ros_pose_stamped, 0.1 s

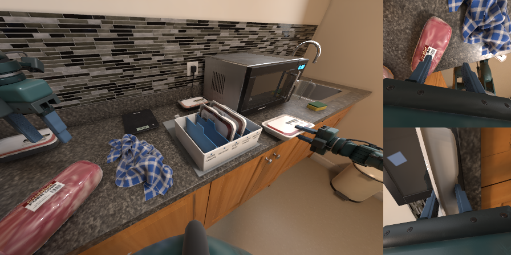R 605 -489 948, 86 49 -17, -14 -9 -99, 31. L 329 328 1136, 1 0 -100, 0 -100 0, 59. Base. Head 1 37. Camera 117 2 1324, 80 2 -60, 2 -100 0
right_pose: {position: {x: 0.6054, y: -0.4890, z: 0.9482}, orientation: {x: -0.663, y: 0.382, z: -0.327, w: 0.555}}
right_gripper: {position: 0.0308}
left_pose: {position: {x: 0.3289, y: 0.3276, z: 1.1363}, orientation: {x: 1.000, y: -0.001, z: 0.004, w: 0.002}}
left_gripper: {position: 0.0594}
base: {forward: 0.0000, left: 0.0000, turn_left: 0.000}
head: {pan: 0.023, tilt: 0.638}

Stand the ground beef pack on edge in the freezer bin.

right_pose: {position: {x: 0.6044, y: -0.4881, z: 0.9510}, orientation: {x: -0.660, y: 0.380, z: -0.330, w: 0.558}}
right_gripper: {position: 0.0256}
left_pose: {position: {x: 0.3283, y: 0.3279, z: 1.1363}, orientation: {x: 1.000, y: -0.001, z: 0.005, w: 0.002}}
head: {pan: 0.022, tilt: 0.636}
